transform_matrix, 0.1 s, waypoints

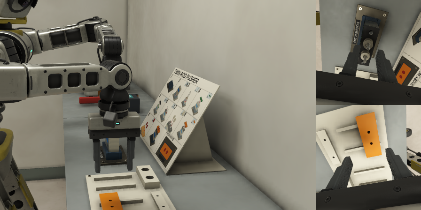R 309 -427 113, 0 0 -100, -100 1 0, 62. L 356 -60 150, 0 0 -100, 100 0 0, 30. Base. Camera 194 -1206 436, 26 94 -22, 97 -26 3
right matrix: -0.007 -1.000 0.002 0.309 -1.000 0.007 0.002 -0.427 -0.002 -0.002 -1.000 0.113; gripper: 0.062
left matrix: 0.001 1.000 0.002 0.356 1.000 -0.001 -0.002 -0.060 -0.002 0.002 -1.000 0.150; gripper: 0.030
base: 0.000 0.000 0.000

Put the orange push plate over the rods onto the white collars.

right matrix: -0.007 -1.000 0.003 0.303 -1.000 0.007 -0.001 -0.440 0.001 -0.003 -1.000 0.067
left matrix: 0.006 1.000 0.004 0.370 1.000 -0.006 0.004 0.047 0.004 0.004 -1.000 0.165; gripper: 0.037
base: 0.000 0.000 -0.001
